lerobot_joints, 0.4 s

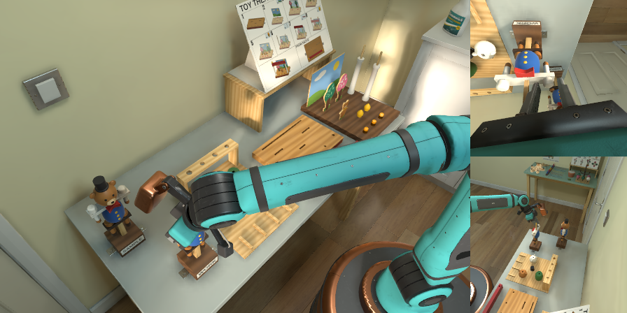R joints -61 1 101 -22 55 48, 460 566 213, 46 19 -86, -37 93 1, 34. Camera 69 709 875, 54 -42 -73, -62 -79 0
{"j1.pos": -60.6, "j2.pos": 0.6, "j3.pos": 101.3, "j4.pos": -22.2, "j5.pos": 55.4, "j6.pos": 47.9, "grip.pos": 31}

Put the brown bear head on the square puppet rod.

{"j1.pos": -62.2, "j2.pos": -5.6, "j3.pos": 107.7, "j4.pos": -28.1, "j5.pos": 64.3, "j6.pos": 68.3, "grip.pos": 31}
